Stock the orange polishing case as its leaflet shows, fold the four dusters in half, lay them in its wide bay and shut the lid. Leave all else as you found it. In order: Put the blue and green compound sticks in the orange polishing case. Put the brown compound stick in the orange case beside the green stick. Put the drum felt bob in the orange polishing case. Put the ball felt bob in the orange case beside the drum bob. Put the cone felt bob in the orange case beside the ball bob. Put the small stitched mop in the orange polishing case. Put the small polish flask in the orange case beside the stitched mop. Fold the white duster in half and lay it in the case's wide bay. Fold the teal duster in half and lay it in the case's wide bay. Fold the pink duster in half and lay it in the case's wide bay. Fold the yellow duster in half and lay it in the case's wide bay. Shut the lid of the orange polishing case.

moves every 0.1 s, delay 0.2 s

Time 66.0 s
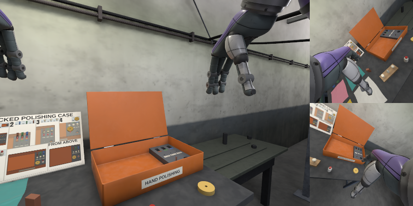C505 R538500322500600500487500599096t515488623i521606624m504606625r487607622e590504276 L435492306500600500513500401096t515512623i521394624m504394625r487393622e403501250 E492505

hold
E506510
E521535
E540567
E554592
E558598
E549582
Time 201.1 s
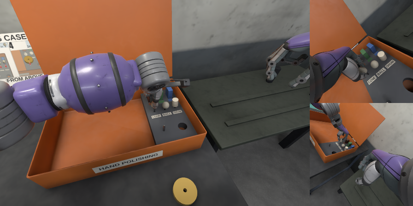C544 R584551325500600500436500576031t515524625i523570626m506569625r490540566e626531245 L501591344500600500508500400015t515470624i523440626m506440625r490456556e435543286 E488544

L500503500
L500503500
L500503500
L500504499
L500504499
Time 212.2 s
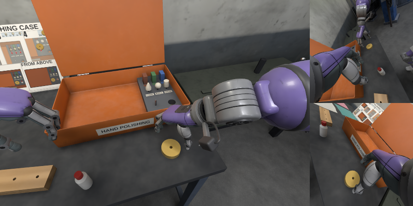C544 R515593309500600500424500565086t514496624i524597626m506597625r490540566e607529284 L441561288500600500413500451046t515484625i524422626m506423625r490460566e377531220 E488544

R501517499t500502500i500501500m500499500
R500520500t500505500i500499500m500498499
R500521500t500500499m500499500
R500521500t500504500m500497500
R500518499t500498500m500500501
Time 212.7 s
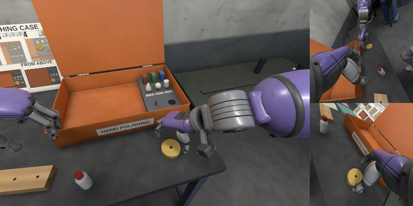C544 R515601309500600500424500565077t515502625i524594626m506593625r490540566e606533285 L441562288500600500413500451046t515484625i524422626m506423625r490460566e377531220 E488544

R500514499m500501500
R500508500t500498500m500501500
hold
hold
hold
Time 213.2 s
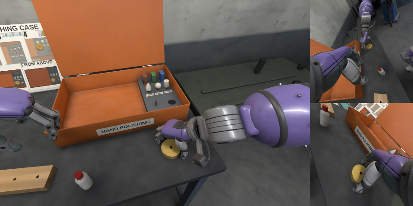C544 R515608309500600500424500565077t515501624i523593626m506593626r490540566e605536286 L441562288500600500413500451046t515484625i524422626m506423625r490460566e377531220 E488544

Rt500505500i500496500m500495500
hold
Rt500505500i500496500m500495500
Rt500504500i500496500m500495500
Rt500504500i500496500m500495500
Rt500504500i500496500m500495500
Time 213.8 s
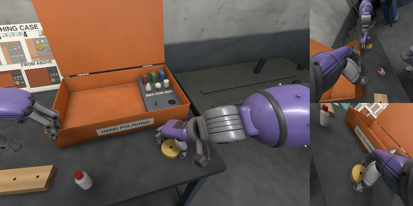C544 R515608308500600500424500565066t515507624i523588626m506586626r490540566e605536286 L441562288500600500413500451046t515484625i524422626m506423625r490460566e377531220 E488544

Rt500504500i500496500m500495500
Rt500504500i500496500m500495500
Rt500499500i500496500m500500499
Ri500495500
Ri500499500m500501500
Rt500508500i500499500m500496500
